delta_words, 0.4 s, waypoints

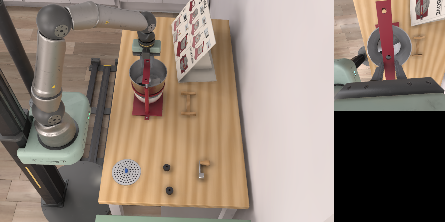R -54 1100 996, 0 100 -2, 100 0 -3, 29. Base. Camera 1350, 2 82 57, 100 -3 0

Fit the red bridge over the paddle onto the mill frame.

R right 1 down 15 near 1 close 29 B500501500
